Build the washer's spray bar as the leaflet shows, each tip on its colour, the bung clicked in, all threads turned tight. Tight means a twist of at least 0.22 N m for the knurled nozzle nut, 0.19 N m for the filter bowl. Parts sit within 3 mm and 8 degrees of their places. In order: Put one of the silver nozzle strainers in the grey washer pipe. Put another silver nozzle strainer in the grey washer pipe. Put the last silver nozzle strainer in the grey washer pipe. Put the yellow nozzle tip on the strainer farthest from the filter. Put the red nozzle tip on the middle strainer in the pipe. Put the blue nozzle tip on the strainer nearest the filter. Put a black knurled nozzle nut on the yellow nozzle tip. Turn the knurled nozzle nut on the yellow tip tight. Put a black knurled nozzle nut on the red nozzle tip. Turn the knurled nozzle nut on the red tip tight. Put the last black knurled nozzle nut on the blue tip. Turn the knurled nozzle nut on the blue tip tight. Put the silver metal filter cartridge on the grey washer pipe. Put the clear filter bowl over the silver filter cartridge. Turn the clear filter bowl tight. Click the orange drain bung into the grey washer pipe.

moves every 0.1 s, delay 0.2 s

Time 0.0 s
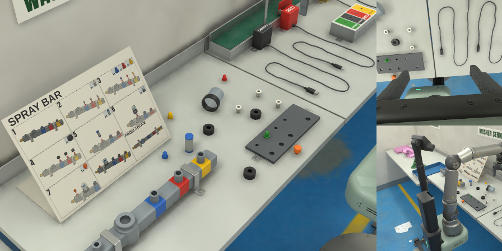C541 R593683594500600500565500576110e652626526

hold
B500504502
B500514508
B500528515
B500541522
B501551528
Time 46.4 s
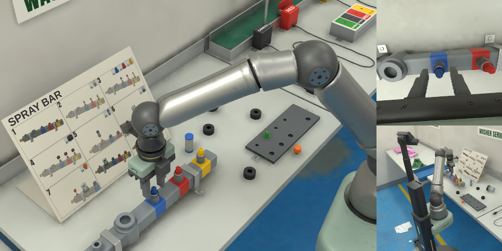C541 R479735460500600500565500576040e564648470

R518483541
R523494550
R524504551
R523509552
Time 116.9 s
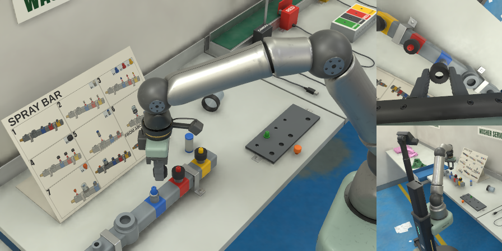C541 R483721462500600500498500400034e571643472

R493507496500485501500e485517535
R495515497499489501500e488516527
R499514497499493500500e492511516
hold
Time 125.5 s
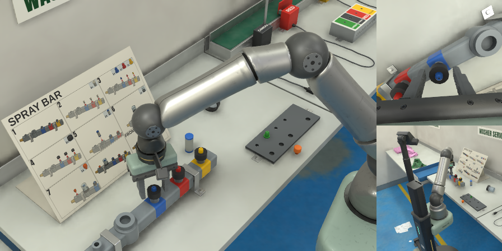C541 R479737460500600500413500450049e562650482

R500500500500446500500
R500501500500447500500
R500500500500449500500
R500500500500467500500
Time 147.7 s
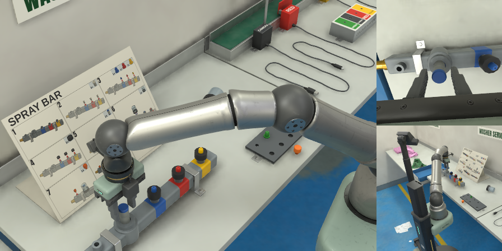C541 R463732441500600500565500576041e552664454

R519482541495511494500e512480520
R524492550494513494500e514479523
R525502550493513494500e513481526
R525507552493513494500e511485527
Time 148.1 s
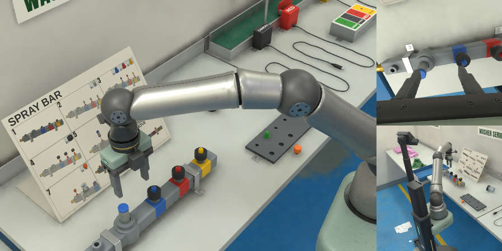C541 R469721454505600494574500567067e555659460

R524508552493513495500e510488526
R524508551492513495500
R524508552492513495500
R523508552492513496500
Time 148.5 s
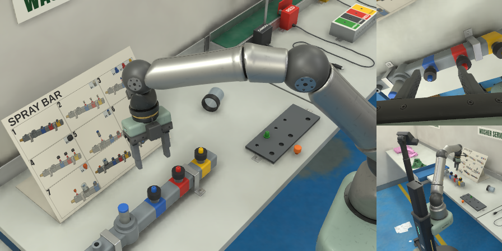C541 R480724477511598481586500550067e561651471

R523507551492513497500
R523507551492513497500
R523508551492513497500
R522509551492513498500
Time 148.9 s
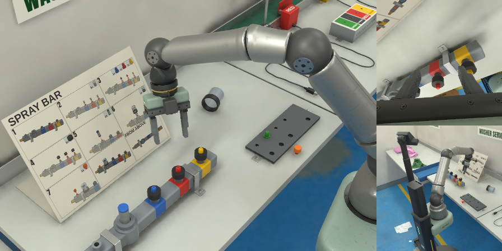C541 R490727500511594467595500532067e564649484

R522508551492513498500
R522507552491513498500
R522507552491513499500
R521508551492513500500
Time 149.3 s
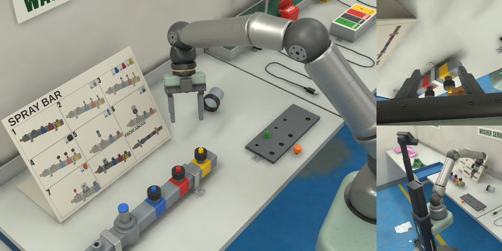C541 R500731523506588453599500512067e566650497

R521508551492513500500e501515533
R521507552491513500500
R521507552491513501500
R521508552491513502500
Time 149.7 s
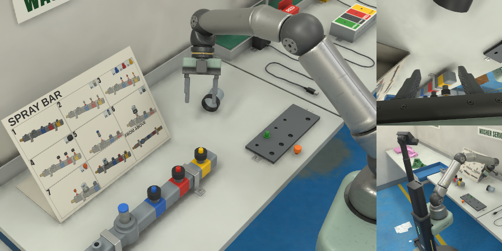C541 R510734546495581441600500491067e567656512

R521508552492513502500
R520510552492513502500
R519512549492513503500
R514516535495509502500
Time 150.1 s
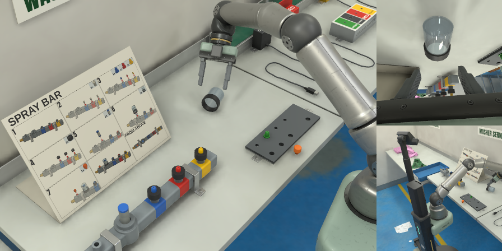C541 R518737567482573434597500474067e571666530

R508516519498504501500
R502510507
hold
R500500500500500500500
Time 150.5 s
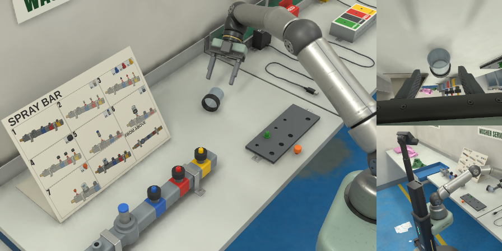C541 R525744583471567431592500461067e576678544

hold
hold
R498503495
R497508492
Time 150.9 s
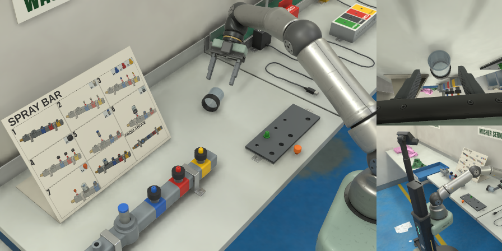C541 R525744584471567431592500461067e576679544

R495511489
R495513487
R494514485
R494513485500499500500
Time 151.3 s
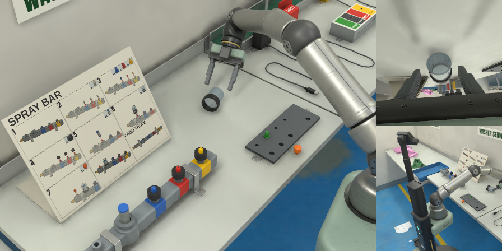C541 R523748580471567431592500461067e575678543

R495510489
R497508493
R499504496
hold
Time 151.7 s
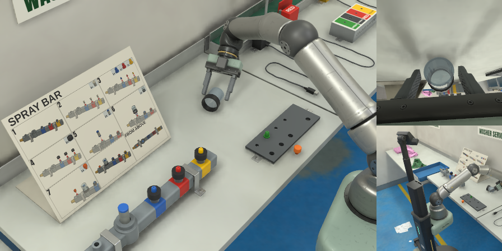C541 R521753574472567431592500462067e572677540

R500500500
hold
R500500500500500500474
hold
hold
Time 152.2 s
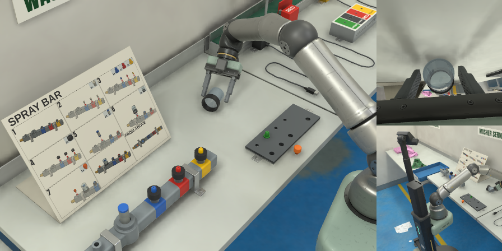C541 R521754573472567431592500462067e572676540

hold
R500498499
R499488496501499500500e498492492
R498478489503497499504
R496474476510490497500
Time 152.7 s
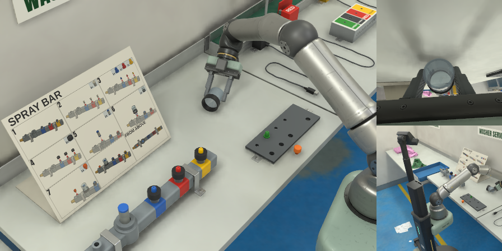C541 R521754573472567431592500462049e572676540

R495476465518482495500
R494478458522479494500
R493480458523479496500
R492481458523478498500
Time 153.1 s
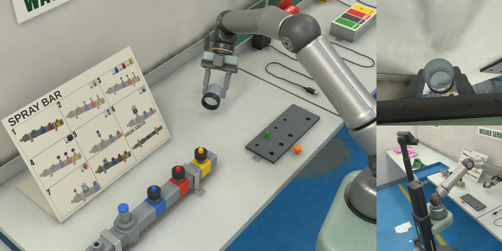C541 R519744563484578439597501476049e569664526

R491482458523478500500
R490482459523479502500
R489481459522479504500
R488480459522478506500
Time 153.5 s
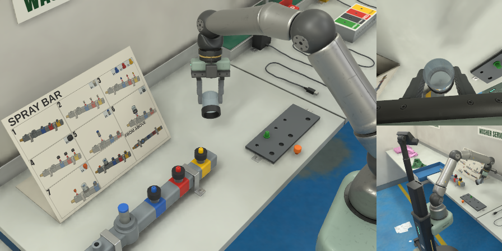C541 R515735544503595469600500510049e571647501

R487480458521479508500
R487479458520479510500
R486479458520479511500
R485478457519479513500
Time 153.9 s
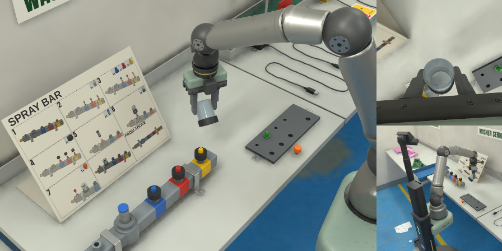C541 R510727526498600503591500542049e584635482

R483478455517479515500
R483478455516479516500
R483479455515479517500
R483480453513479518500
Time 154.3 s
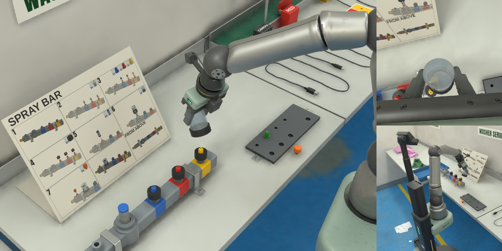C541 R503717506473592527572501569049e601629473

R484483454511480518500
R489496466507486513500
R494508480503493507500
R497508492501497502500
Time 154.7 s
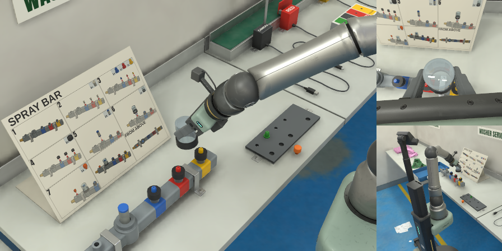C541 R496708485440574531546500589049e613626472

hold
R500500501500500500500
hold
hold
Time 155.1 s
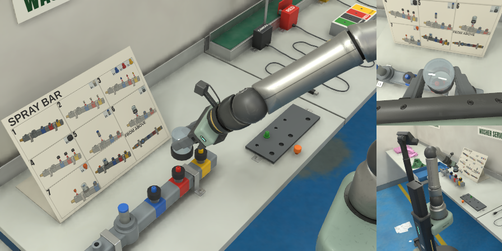C541 R494711480434570528540501592049e612626472

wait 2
B501503500
B503512500
B505526499
B507539499
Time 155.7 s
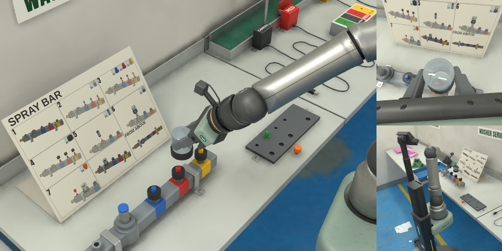C541 R494711480434570528540501592049e612626471

B510549499
B512555499
B512557499
B511556499
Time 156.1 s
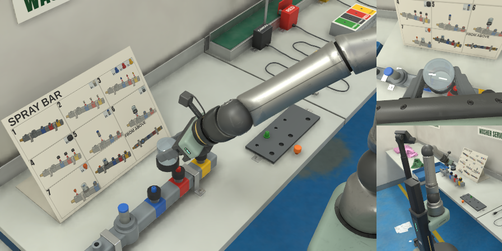C541 R484711468434569529540501591049e601626459

B510552499
B509544499
B506533500
B503519500
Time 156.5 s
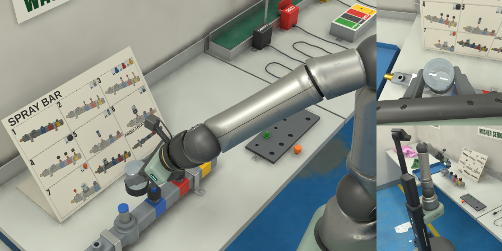C541 R467711449434570529541500591049e585626440

B502507500
hold
hold
hold
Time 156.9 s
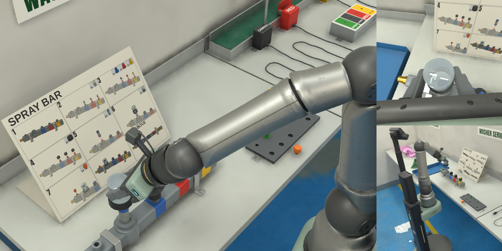C541 R460711441434570529541500591049e578626432

hold
hold
R501505500
R501511500
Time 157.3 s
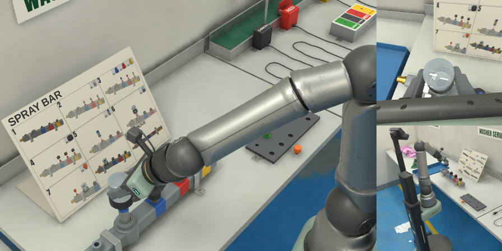C541 R461711442434570529541501591049e578626432

R501516500
R501519500
R500521500
R500522500
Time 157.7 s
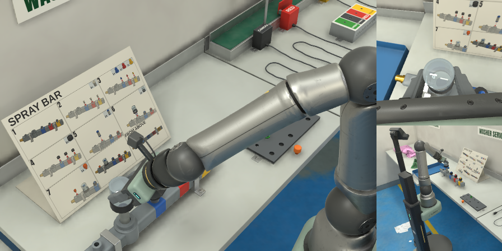C541 R461715441434570529541501591049e576627431

R500521500
R501520500
R501516500
R500510499
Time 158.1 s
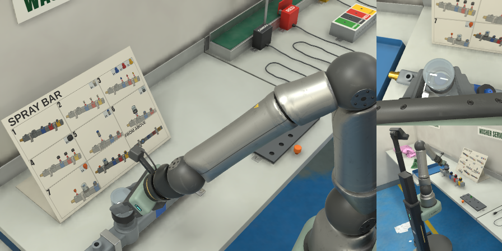C541 R461724441434569529541501591049e571628429

R500505500
R500502500
hold
hold
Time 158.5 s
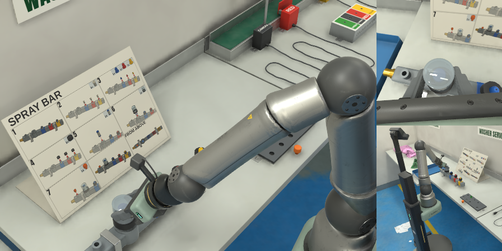C541 R461730441434570529541501591049e567629427

R500502500
R500503500
hold
hold
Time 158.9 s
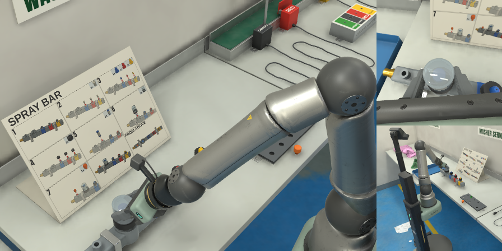C541 R461730441434570529541501591049e567629427

R499502500500500500519
hold
hold
R500499500
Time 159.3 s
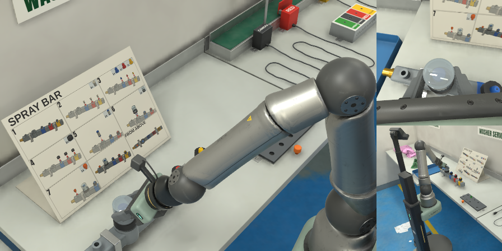C541 R461730441434569529541501591051e567629427

R501499500500499499500
R500500499499494497500
R500501499498490495500
R500500500498488494500
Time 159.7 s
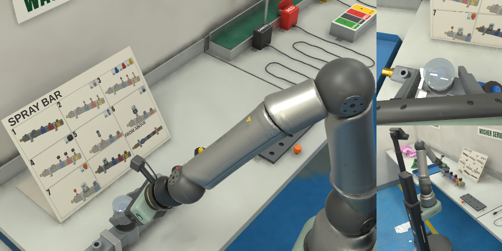C541 R461731441435570529540500592068e567629427

R500500499498488494500
R500500500499489494500
R500500500499490495500
R500500499499490495500
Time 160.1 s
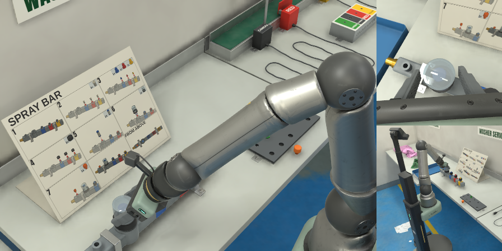C541 R461731441436575517526500596068e568629431

R500500499500489495500
R500500499500489495500
R501500499499490494500
R501500499500485491500e494504524
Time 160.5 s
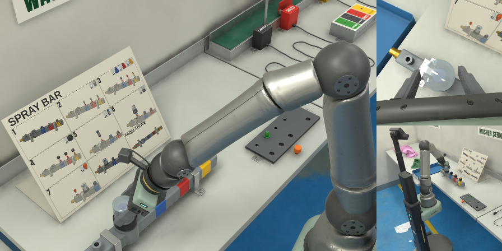C541 R461731441441581506509500600068e568629439

R501500499501476487500
R501499499502470485500
R501499498505466484500
R502499499508464483500
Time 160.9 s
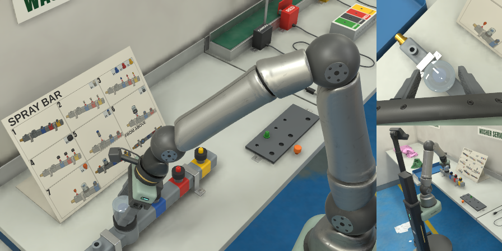C541 R461731441454588493484500599068e565630449

R502499500511464484500
R502499501513464486500
R502498501514463488500
R502498502513461492500
